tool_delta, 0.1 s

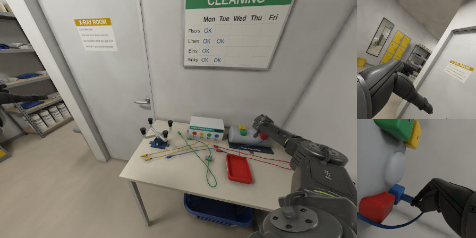R 565 456 630, 87 47 16, -18 0 98, 0, tips 7 45 100, 15 36 103, 6 38 53, -8 36 47, -18 36 42. L -402 111 292, 2 18 98, 97 23 -6, 81, tips 13 10 103, 18 -89 104, 3 -89 105, -11 -90 102, -24 -88 86. Base. Head -28 33. Camera 605, 0 55 84, 100 0 0

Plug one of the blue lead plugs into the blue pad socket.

R501499500500500500500t509517491i505478485m500499500r500500500l500500500 L499500500500500500500 B500500500 E501501
